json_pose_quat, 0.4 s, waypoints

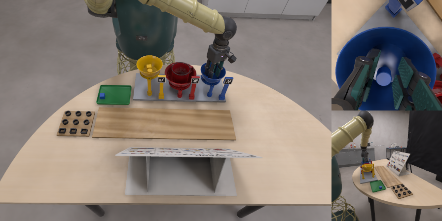R 453 353 120, 0 0 -100, 49 -87 0, 30. Camera 1191 101 827, -58 3 -81, 0 100 4
{"arm": {"position": [0.453, 0.353, 0.120], "rotation": [0.000, 0.967, 0.254, 0.000], "gripper": 0.030}}

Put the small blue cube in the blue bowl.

{"arm": {"position": [0.455, 0.340, 0.157], "rotation": [0.001, 0.964, 0.265, -0.002]}}
